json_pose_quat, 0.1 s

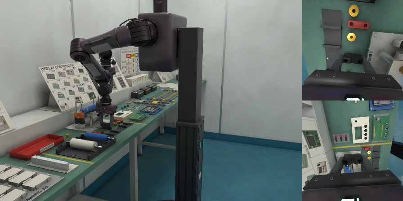R 495 -185 229, 0 0 -100, -100 0 0, 57. L 389 10 34, 0 0 -100, 100 0 0, 57. Base. Camera -420 1302 525, 37 -90 -22, -93 -38 -1
{"right": {"position": [0.495, -0.185, 0.229], "rotation": [0.000, -0.707, 0.708, 0.002], "gripper": 0.057}, "left": {"position": [0.389, 0.010, 0.034], "rotation": [0.002, -0.707, -0.707, -0.002], "gripper": 0.057}, "base": [0.000, 0.000, 0.000]}

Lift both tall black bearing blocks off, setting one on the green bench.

{"right": {"gripper": 0.047}, "left": {"position": [0.389, 0.010, 0.027], "rotation": [0.001, -0.708, -0.706, -0.001], "gripper": 0.047}}
